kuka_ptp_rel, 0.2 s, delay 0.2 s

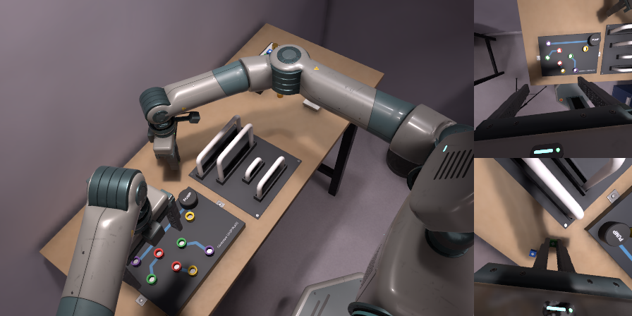R joints 89 13 -90 67 -92 89 23, 728 -55 31, 1 0 -100, -51 86 -1, 18. L joints 115 47 -87 112 -66 102 -112, 512 239 265, 0 0 -100, 0 -100 0, 128. Torso joints 641. Base. Camera 179 386 1065, 32 -44 -84, -85 -52 -6

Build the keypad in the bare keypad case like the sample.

R: PTP_REL {A1 2.89, A2 3.19, A3 1.25, A4 3.85, A5 2.00, A6 3.16, A7 -2.57}
R: GRIP(0.9)
